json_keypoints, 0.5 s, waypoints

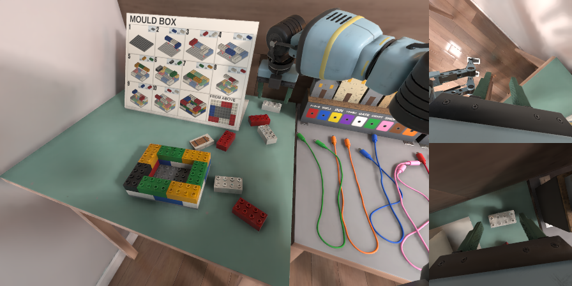R 729 -322 52, 24 -18 -95, -58 -82 1, 78. L 378 401 151, 0 0 -100, 100 -5 0, 41. Base. Head -11 44. Camera 222 -16 373, 70 -14 -70, -20 -98 0
{"right": {"points": [700.0, -300.5, 166.4, 757.1, -281.9, 51.5, 700.4, -361.8, 52.2]}, "left": {"points": [378.2, 400.7, 271.2, 408.5, 399.3, 151.2, 347.6, 402.2, 151.2]}, "base": [0.0, 0.0, 0.000], "head": [-0.197, 0.772]}

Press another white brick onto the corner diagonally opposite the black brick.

{"right": {"points": [699.0, -302.9, 136.2, 755.9, -283.5, 21.4, 700.0, -364.0, 21.9]}, "left": {"points": [378.2, 400.6, 270.8, 408.4, 399.2, 150.7, 347.5, 402.0, 150.8]}}
